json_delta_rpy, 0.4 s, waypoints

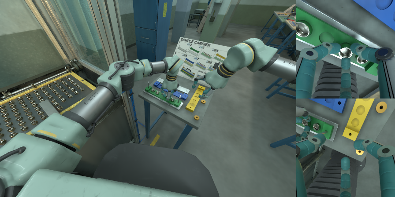R 531 -222 160, 20 18 -96, -60 -76 -27, 48, tips 0 -47 147, 21 12 147, -21 12 147. L 592 -55 41, 0 0 -100, 52 -85 0, 20, tips 0 18 146, 16 -9 146, -16 -8 147. Base. Head 8 47. Camera 106 9 531, 67 10 -74, 14 -99 0

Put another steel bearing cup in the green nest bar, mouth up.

{"right": {"position": {"x": 0.3, "y": 0.2, "z": -0.2}, "rotation": {"roll": 0.2, "pitch": -0.2, "yaw": 0.0}, "index": {"index_x": 0.1, "index_y": -0.3, "index_z": -0.6}, "middle": {"middle_x": -0.3, "middle_y": 0.8, "middle_z": -0.1}}, "left": {"position": {"x": 0.0, "y": 0.0, "z": -6.0}, "rotation": {"roll": 0.0, "pitch": -0.1, "yaw": 0.1}, "grip": 0.04, "thumb": {"thumb_x": 0.0, "thumb_y": -4.1, "thumb_z": -1.6}, "index": {"index_x": -6.0, "index_y": 3.8, "index_z": -2.8}, "middle": {"middle_x": 7.0, "middle_y": 3.0, "middle_z": -3.0}}, "base": {"forward": 0.7, "left": 0.0, "turn_left": 0.0}, "head": {"pan": -0.1, "tilt": 0.0}}
